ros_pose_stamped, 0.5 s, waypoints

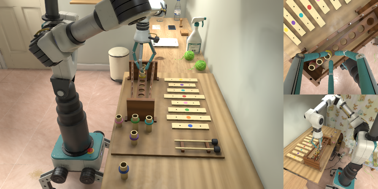R 410 28 157, 1 -2 -100, -93 -36 0, 27, tips 0 -19 199, 18 11 199, -17 11 199. Base. Camera 433 -977 699, -2 82 -57, 100 3 0
pose: {position: {x: 0.4101, y: 0.0285, z: 0.1569}, orientation: {x: 0.826, y: -0.564, z: 0.008, w: 0.006}}
gripper: {position: 0.0271}
thumb: {thumb_x: 0.0000, thumb_y: -0.0186, thumb_z: 0.1991}
index: {index_x: 0.0181, index_y: 0.0110, index_z: 0.1992}
middle: {middle_x: -0.0169, middle_y: 0.0108, middle_z: 0.1992}
base: {forward: 0.0000, left: 0.0000, turn_left: 0.000}

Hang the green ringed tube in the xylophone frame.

pose: {position: {x: 0.3958, y: -0.1562, z: 0.1750}, orientation: {x: 0.826, y: -0.564, z: 0.001, w: 0.002}}
gripper: {position: 0.0348}
thumb: {thumb_x: 0.0000, thumb_y: -0.0231, thumb_z: 0.1991}
index: {index_x: 0.0202, index_y: 0.0119, index_z: 0.1994}
middle: {middle_x: -0.0201, middle_y: 0.0123, middle_z: 0.1993}
base: {forward: 0.0000, left: -0.0002, turn_left: 0.000}
